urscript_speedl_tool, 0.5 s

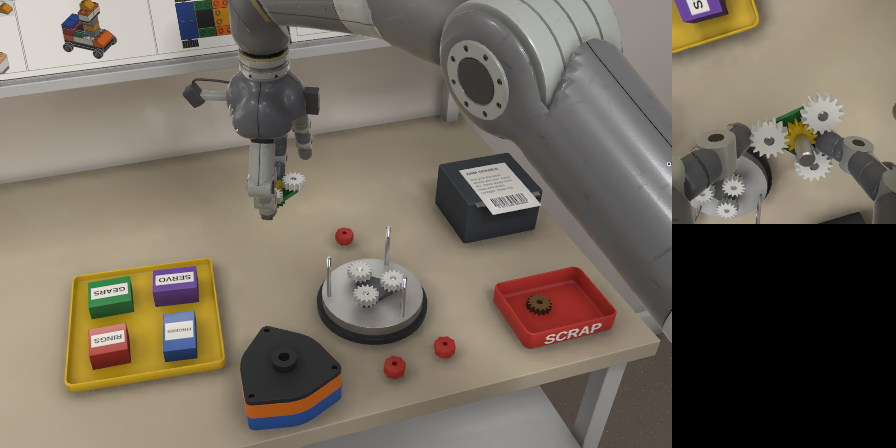R -83 586 838, 0 100 4, 11 -4 99, 51, tips 0 -39 175, 30 94 176, 0 36 177, -30 95 176. Base. Camera 1514, 0 61 79, 100 0 0

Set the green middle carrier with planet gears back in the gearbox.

speedl(in_tool([-0.046, -0.029, -0.050, -0.01, -0.02, 0.26]), a=5)
rq_move(195)
set_thumb([0.000, 0.000, 0.000])
set_index([0.000, 0.000, 0.000])
set_middle([0.000, 0.000, 0.000])
set_ring([0.000, 0.000, 0.000])
set_base([0.000, 0.000, 0.000])
